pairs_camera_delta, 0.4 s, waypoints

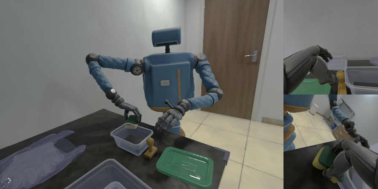R -52 169 828, 19 98 10, 95 -15 -29, 57, tips 17 10 124, 27 84 125, 6 83 125, -16 80 121. L 80 156 597, -66 73 -19, 14 37 92, 63, tips 17 -7 124, 27 -86 125, 6 -86 125, -16 -86 121. Camera 442, -9 -96 -28

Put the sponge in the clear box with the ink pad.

R: position x=-3 y=-66 z=-29 rotation rx=+0.2 ry=+2.5 rz=+0.7 grip=-14 thumb thumb_x=+0 thumb_y=+5 thumb_z=+0 index index_x=+0 index_y=-2 index_z=+0 middle middle_x=+0 middle_y=-1 middle_z=+0 ring ring_x=+0 ring_y=-2 ring_z=+0 | L: position x=+0 y=+0 z=+0 grip=+1 thumb thumb_x=-1 thumb_y=+1 thumb_z=+0 index index_x=+0 index_y=-1 index_z=+0 middle middle_x=+0 middle_y=+0 middle_z=+0 ring ring_x=+0 ring_y=+0 ring_z=+0
